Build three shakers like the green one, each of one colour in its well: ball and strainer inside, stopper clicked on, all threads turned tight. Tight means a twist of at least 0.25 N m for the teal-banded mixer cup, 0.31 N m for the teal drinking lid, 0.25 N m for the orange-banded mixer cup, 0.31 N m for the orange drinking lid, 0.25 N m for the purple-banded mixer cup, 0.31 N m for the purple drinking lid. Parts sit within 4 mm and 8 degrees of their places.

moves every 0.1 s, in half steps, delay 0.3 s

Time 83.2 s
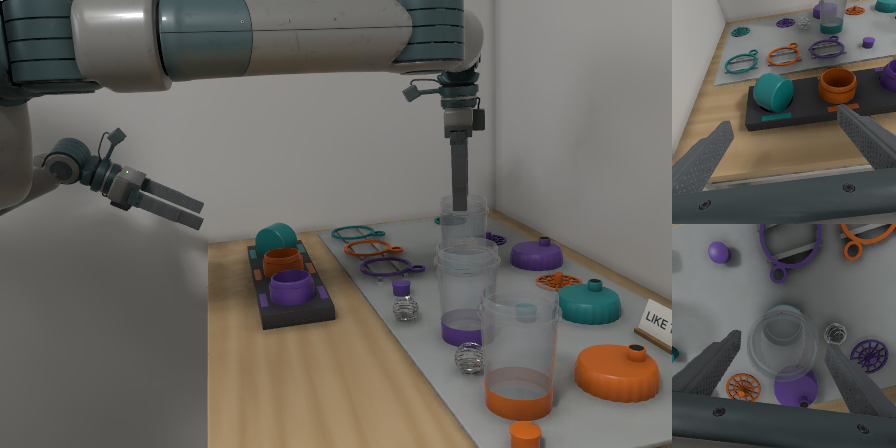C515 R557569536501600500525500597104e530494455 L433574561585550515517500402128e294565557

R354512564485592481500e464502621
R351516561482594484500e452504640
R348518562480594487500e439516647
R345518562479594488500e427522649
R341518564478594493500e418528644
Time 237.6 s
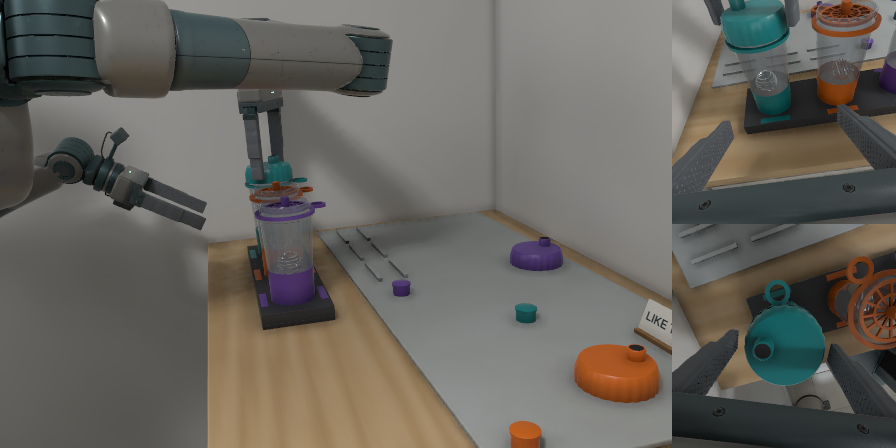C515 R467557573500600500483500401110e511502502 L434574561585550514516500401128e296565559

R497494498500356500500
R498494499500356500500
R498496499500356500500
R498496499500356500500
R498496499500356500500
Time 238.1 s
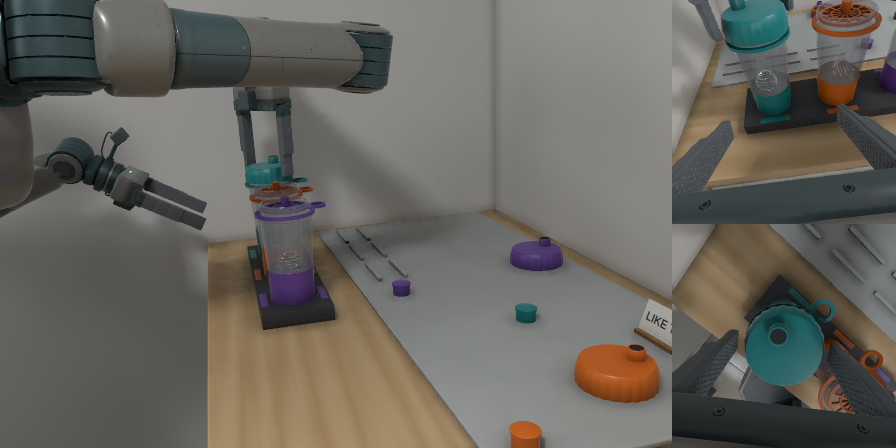C515 R467557573500600500575500434110e512501502 L434574561585550514516500401128e296565559

R498496499500356500500e500492500
R498496499500356500500
R497496498500356500500
R497496498500356500500
R498496499500354500500
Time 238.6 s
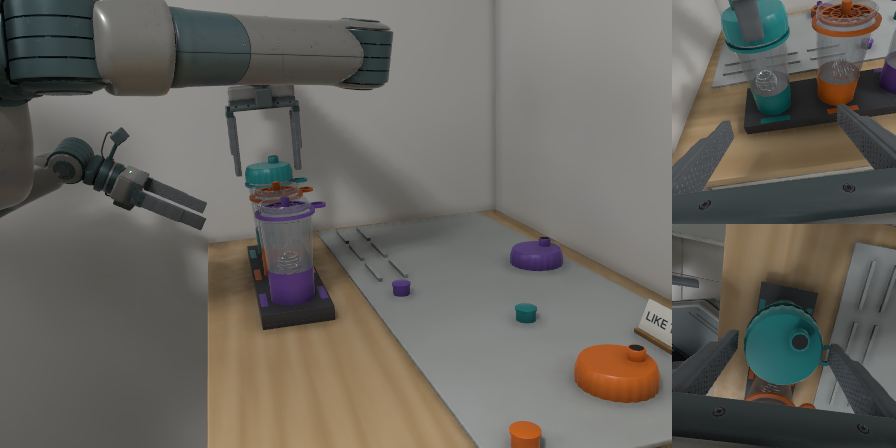C515 R467556573500600500591500541110e512499501 L434574561585550514516500401128e296565559

R498496499500356500500
R498496499500356500500
R498496496500356500500
R498496496500356500500
R498496499498356499500
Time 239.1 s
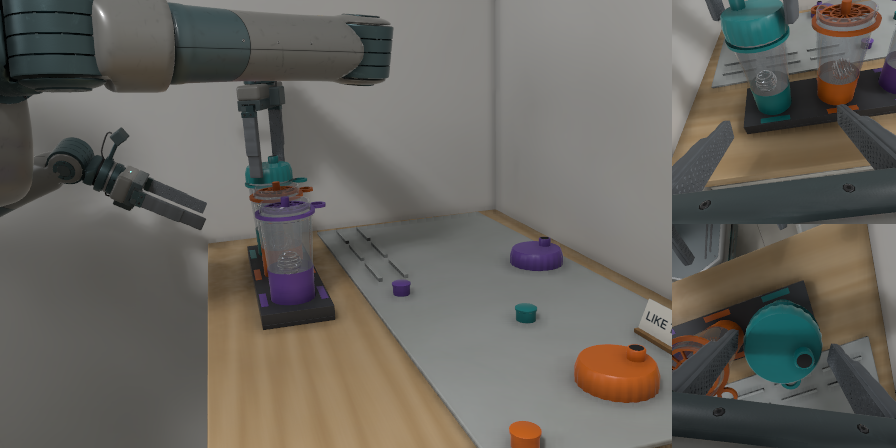C515 R467556573500600500520500598110e512498501 L434574561585550514516500401128e295565559

R498496499498358499500
R498496499500372500500
R497496498500394500460
R498496499500432500460
R498496499500464500460
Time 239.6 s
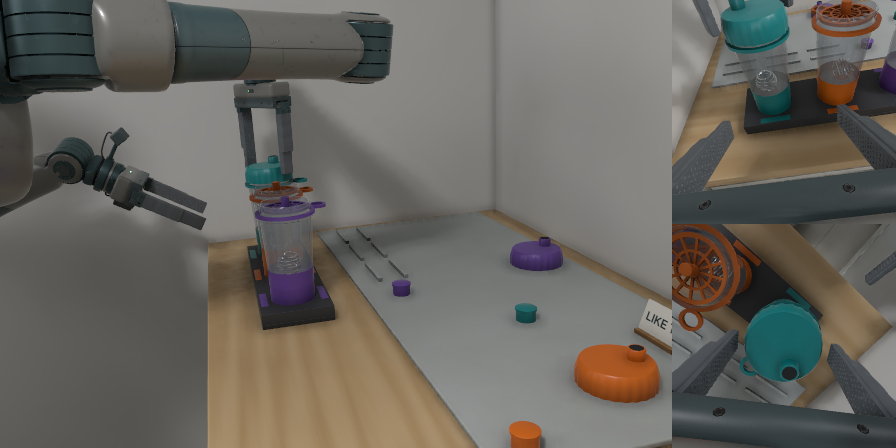C515 R467555573500600500426500567110e512497501 L434574561585550514516500401128e295564559

R498496499500486500490
R497498498500502500490
R497500498500530500490
R497504498500564500500e499500502
R498506499500598500500
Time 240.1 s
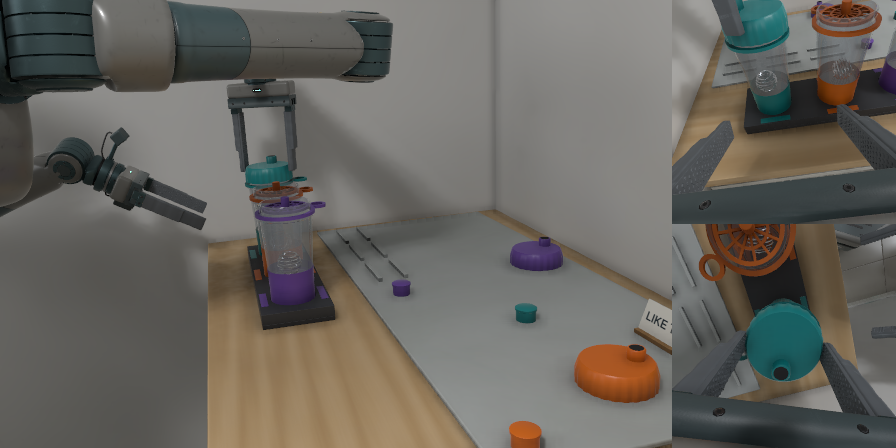C515 R467555573500600500403500524092e512497501 L434574561585550514516500401128e295564559

R498510499500622500500
R498510499500636500500
R498512499500642500500
R498512499500644500500
R498512499500644500500
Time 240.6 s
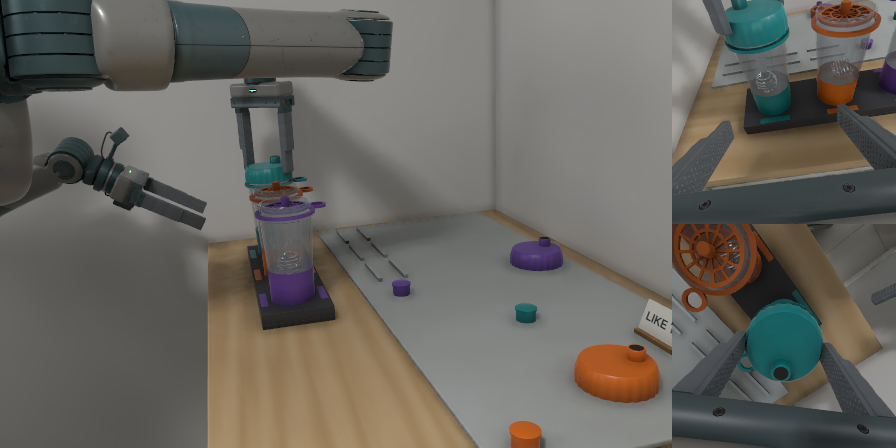C515 R467555573500600500425500566092e512497501 L434574561585550514516500401128e295564559

R497512498500644500500e499508502
R496512499500646500500
R497512500500646500500
R497512500500646500500
R497512500500644500500
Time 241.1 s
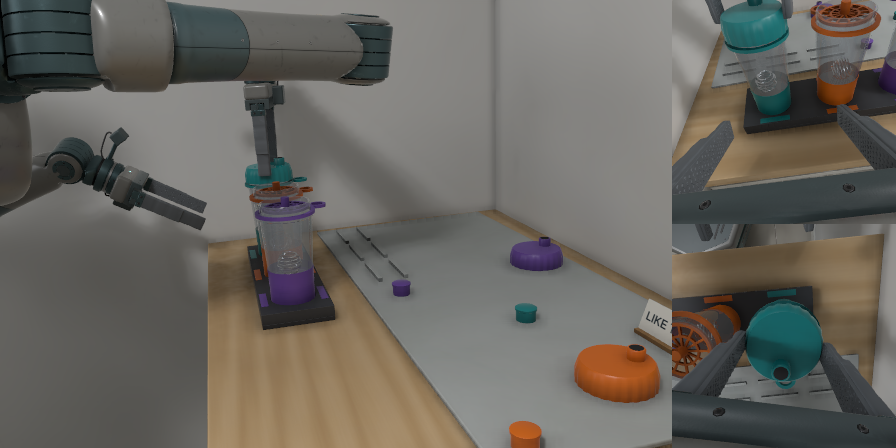C515 R467556573500600500517500599092e512498501 L434574561585550514516500401128e295564559

R497512500502644501500
R498512499502644501500
R498516499502646501500
R498518499500646500500
R498522499500646500500e498516499
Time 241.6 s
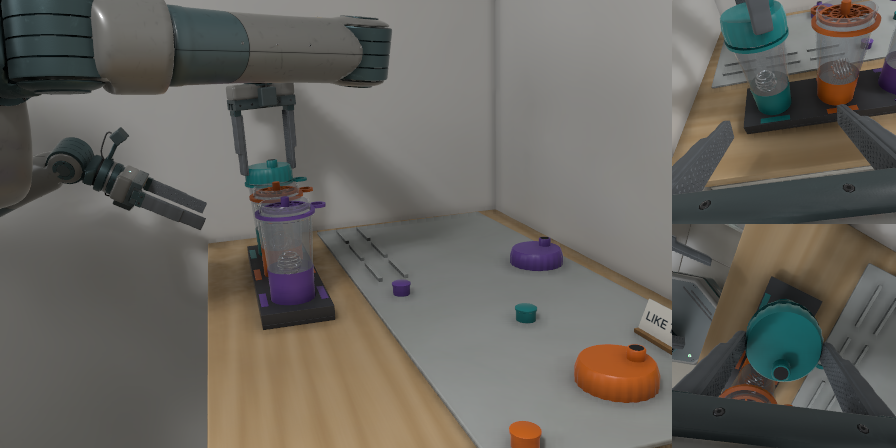C515 R467556573500600500593500536092e512499502 L434574561585550514516500401128e296565559

R497524500500644500500e498518499
R498528499502644501500e500520497
R500530500502644501500e498522499
R500532500500646503500
R500530500499644502500
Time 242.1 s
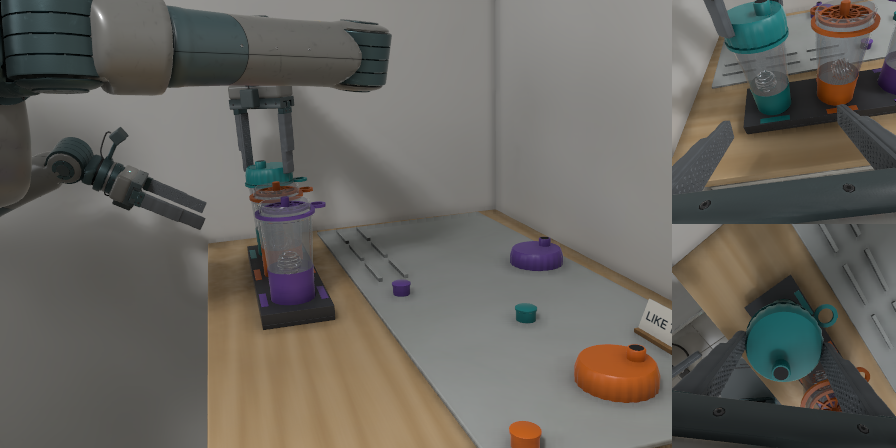C515 R467556573501600500578499438092e511501502 L434574561585550514516500401128e296565559

R500526500499632502500
R498524499500612500500
R500524497500578500500
hold
hold
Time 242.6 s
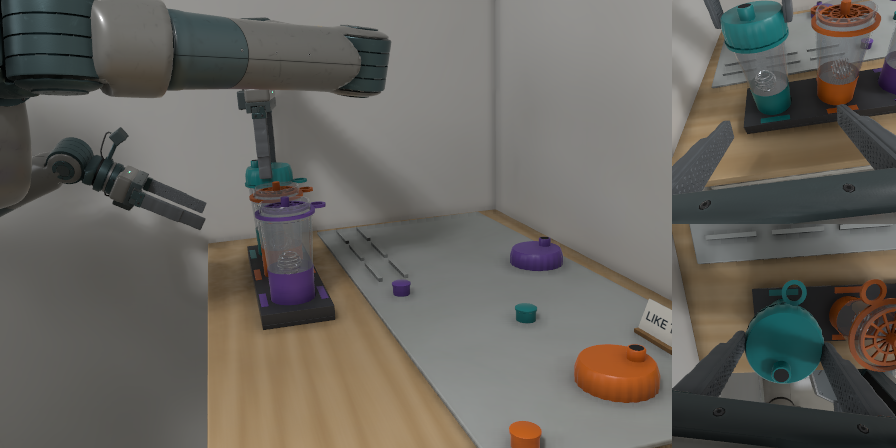C515 R467557573500600500482500402092e511503502 L434574561585550514516500401128e296565559

hold
hold
hold
R498512499
R498502499500504500500
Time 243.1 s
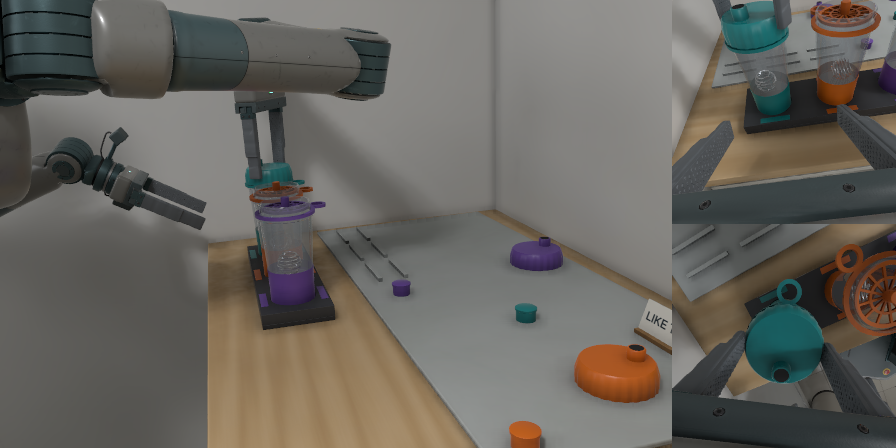C515 R467557573500600500460500408092e511504502 L434574561585550514516500401128e296565559

R498500499500490500500
R498500499500472500500
R498500499500440500500
R500500497500416500500
R500500497500416500500
R500500497500432500500
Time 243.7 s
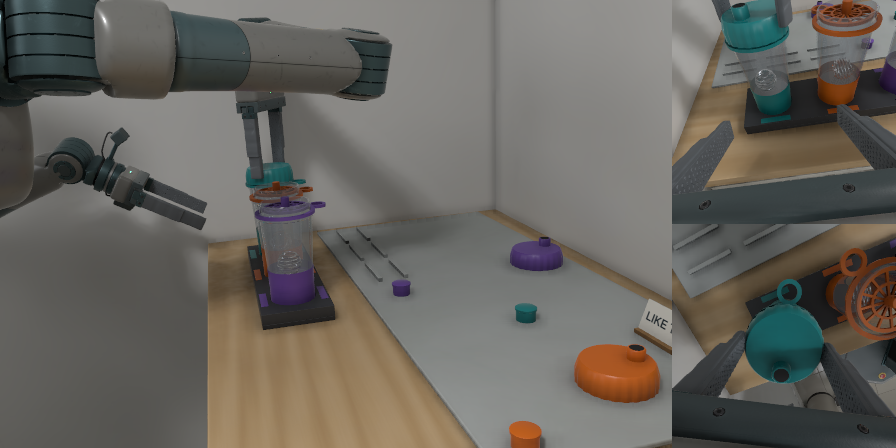C515 R467557573501600500472500404092e511503502 L434574561585550514516500401128e296565559

R500500497500458500500
R500500497500480500518
hold
hold
R498498499
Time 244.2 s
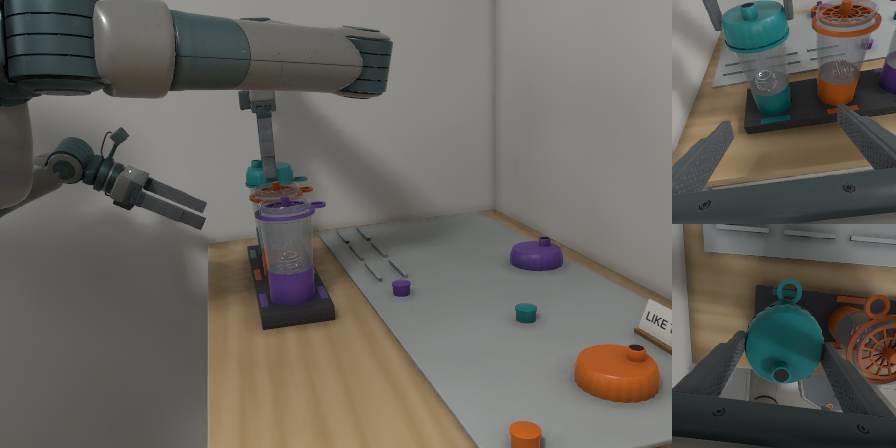C515 R467557573500600500516500401096e511503502 L434574561585550514516500401128e296565559

R498494499
R498478499
R501460496500498500500
R513434480500486500500e514450485
R532422456500470500500e529432462 Le500498503
R559436424500452500500e549442427
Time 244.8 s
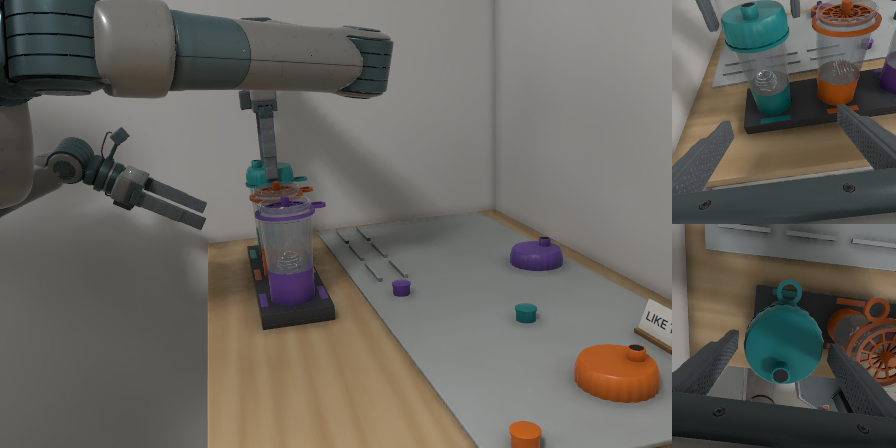C515 R467556573500600500516500401110e512503501 L434574561585550514516500401128e296565559

R581468393500440500500
R596494377500432500500
R602510369500428500500
R602520369499426502500
R602524369497426500504
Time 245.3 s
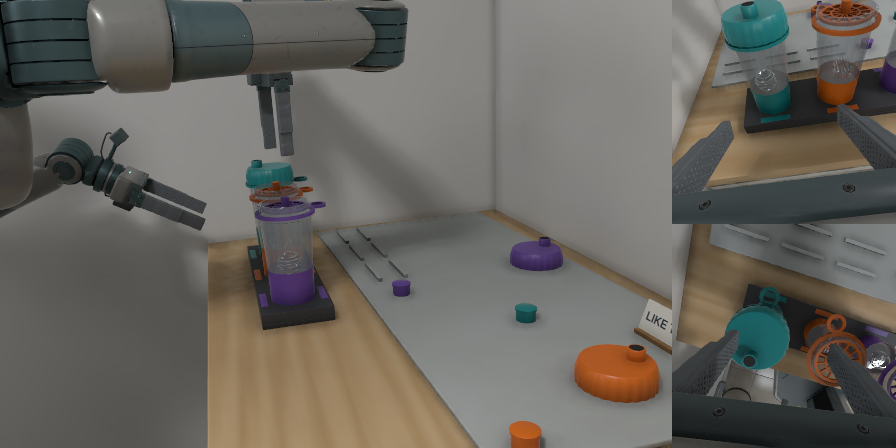C515 R476545563500600500539500408110e519493491 L434574561585550514516500401128e296565560

R601528371498426499500
R599530372498426499500e522498342
R598534371498426499500e512492342
R599534369498426499500
R599536369500426500500
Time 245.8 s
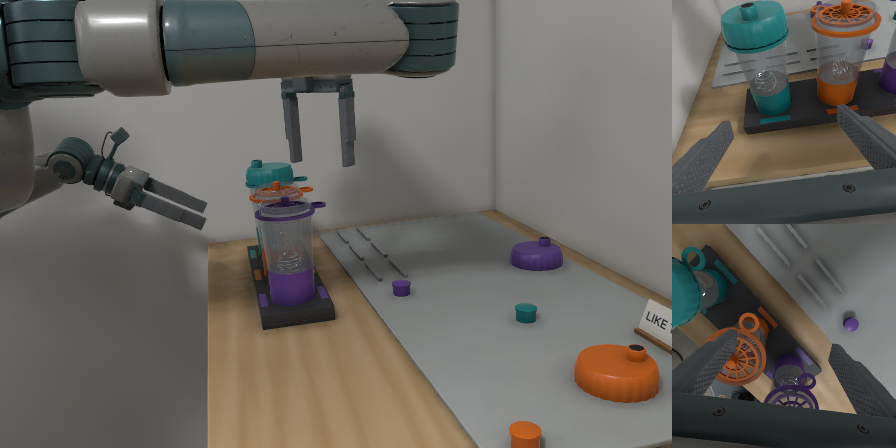C515 R497549535500600501580501440114e529495458 L434574561585550514516500401128e296565560

R599536372500426500500
R599536372500426500500
R599538372498426499500
R599538372500426497500
R599538372500426497500
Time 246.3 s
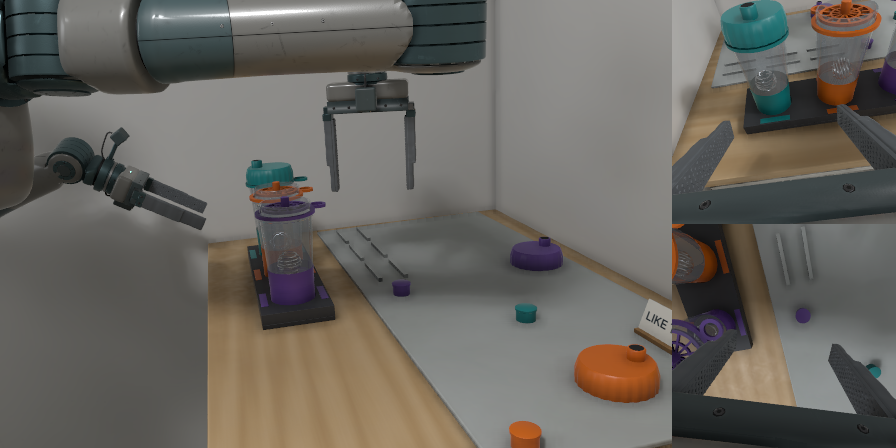C515 R518556508499600501599501489114e529493424 L434574561585550514516500401128e295565559

R599540372500426500500
R598540374500426500500e466482420
R598540374500426500500
R598540374501426498500
R599542372500424497500
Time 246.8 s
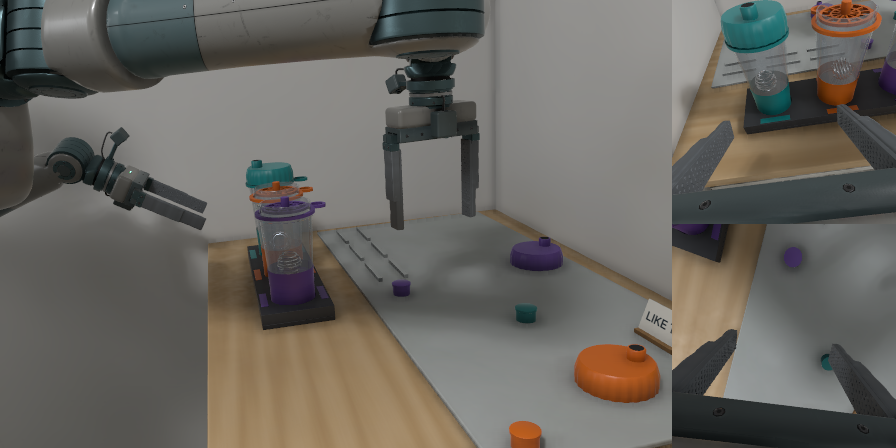C515 R541566479499600500589501546114e520486395 L434574561585550514516500401128e295565559

R599542372500424497500
R598542374500426497500e484498472
R598542374500426497500e489506481
R595542378500428497500
R590540385498432499500
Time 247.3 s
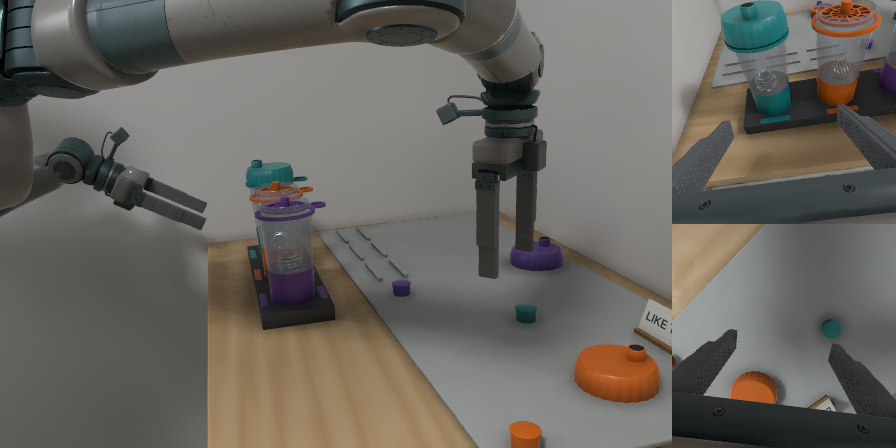C515 R560574456499600500557500582114e515484387 L434574561585550514516500401128e295565559

R571530408498446499500
R552520434500460497500
R527510462
hold
R502498494498496499500
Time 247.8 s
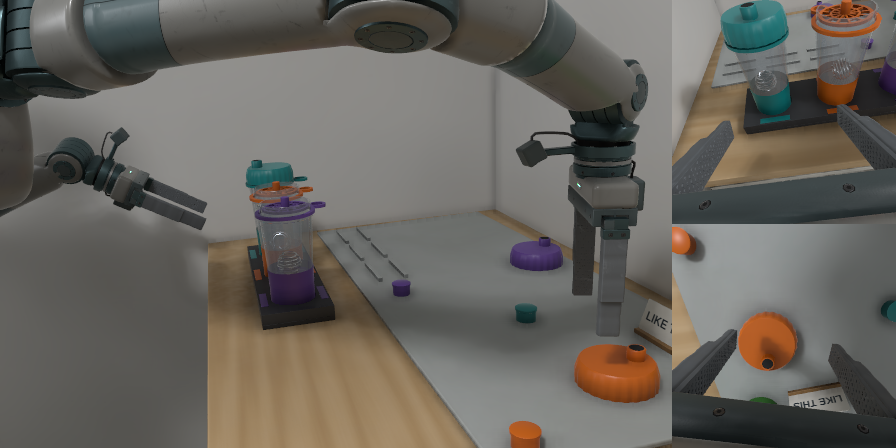C515 R579583431499600500512500599114e514485385 L434574561585550514516500401128e295565559

R498498499
hold
hold
hold
hold
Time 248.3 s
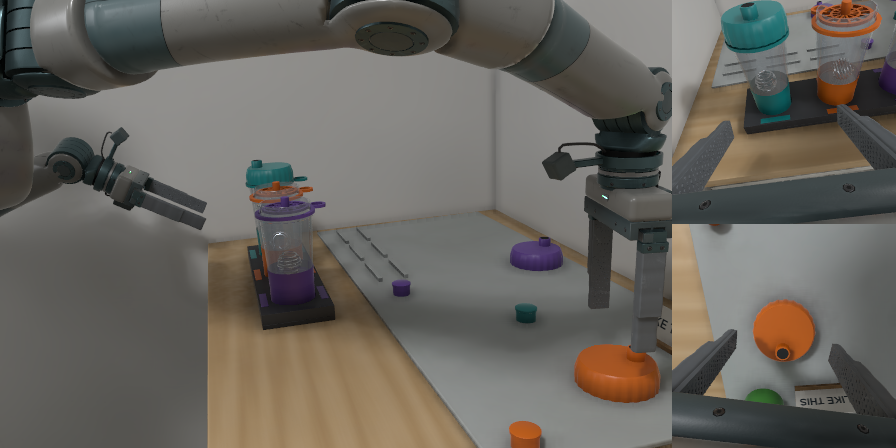C515 R583585426500600500502500600114e515486386 L434574561585550514516500401128e295565559

R496496499
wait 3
R496510499
R496528499
R497556498
R497578498
R497576498
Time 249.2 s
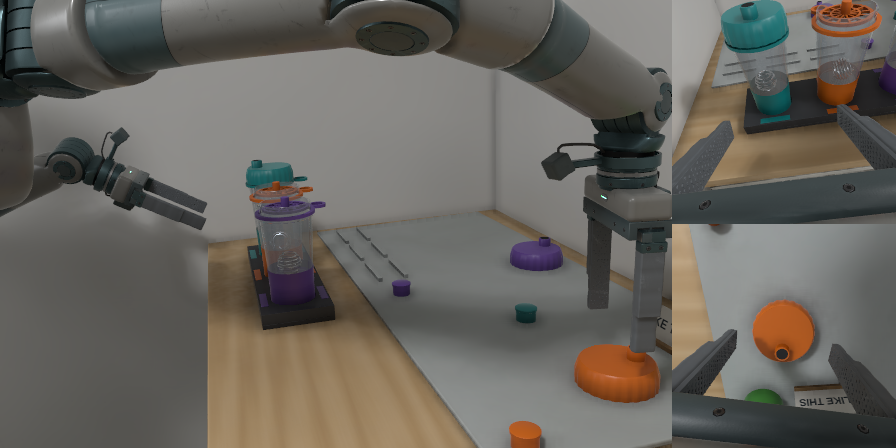C515 R582585426500600500502500600114e515486386 L434574561585550514516500401128e295565559

R498560499
R498536499
R497518498
R497506498
R497502498500500500460
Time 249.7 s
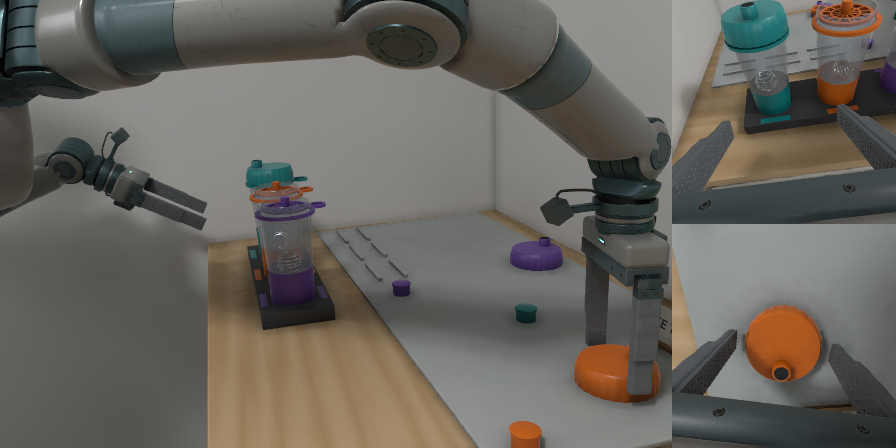C515 R582600426499600500502500600114e518489392 L434574561585550514516500401128e295565559

R497500500500500500460
R497498500500500500460
R497498500501500498490
R497494500501500498490
R495480504500500500490e495500491
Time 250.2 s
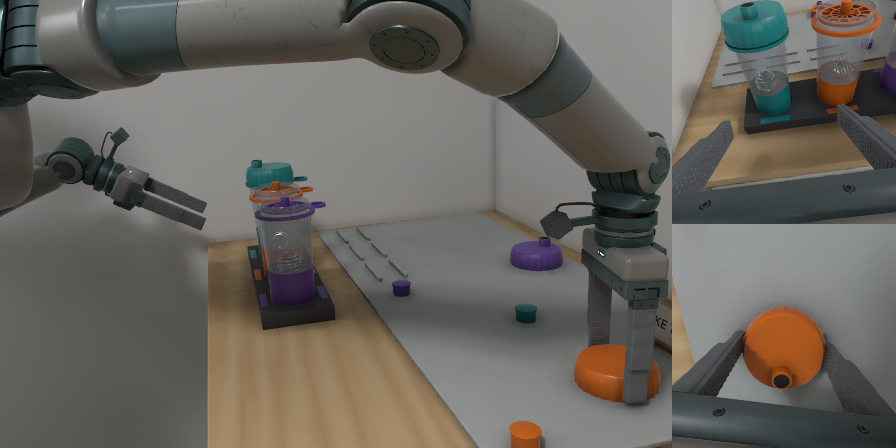C515 R582602426499600500502500600095e519489392 L434574561585550514516500401128e295565559

R486462512500498500500e492498484
R461444541500494500500e485490473
R434432572501488498500e482484468
R411428601500484497500e486484476
R400428615500484497500e493486489
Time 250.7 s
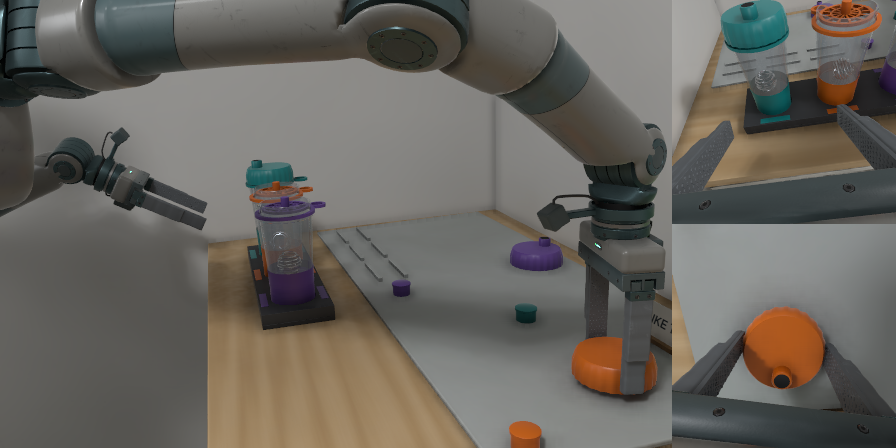C515 R581599428500600500501500600095e518489391 L434574561585550514516500401128e295565559

R395432621501484498500e500496500
R393434622501482498500
R391434623501482498500
R390436622501482498500
R391438623501482498500
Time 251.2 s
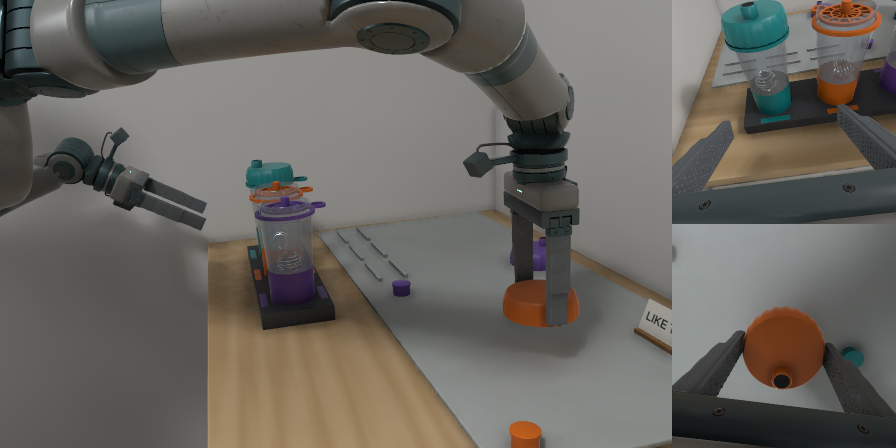C515 R563585450502600500490501600095e515485386 L434574561585550514516500401128e295565559

R390438625501482498500
R390440625501482498500
R391440623501484498500
R391440623501484498500
R391440623501482498500
